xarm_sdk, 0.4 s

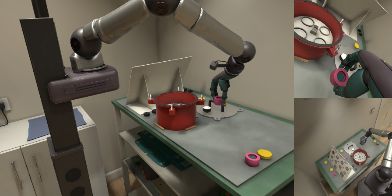R 536 -242 152, 1 0 -100, 25 97 0, 38, tips 15 19 124, 24 72 125, 6 71 125, -10 41 57, -22 41 51. Base. Camera -138 -818 471, 45 83 -33, 86 -50 -8
arm.set_servo_cartesian([535.6, -241.9, 151.8, -179.9, 0.6, 165.3])
arm.set_gripper_position(336)
arm.move_thumb(15.5, 18.6, 124.5)
arm.move_index(23.6, 71.7, 125.2)
arm.move_middle(6.5, 71.3, 125.2)
arm.move_ring(-10.3, 41.4, 56.6)
arm.move_little(-21.7, 41.2, 51.3)
base.move(0.0, 0.0, 0.0)

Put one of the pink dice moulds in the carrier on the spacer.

arm.set_servo_cartesian([448.3, -149.9, 179.1, -179.9, -0.1, 192.7])
arm.set_gripper_position(204)
arm.move_thumb(16.4, 30.4, 122.5)
arm.move_index(23.7, 67.5, 124.7)
arm.move_middle(6.4, 65.7, 123.5)
arm.move_ring(-10.2, 42.3, 56.1)
arm.move_little(-21.3, 41.0, 51.2)
base.move(-0.1, -0.2, 0.0)
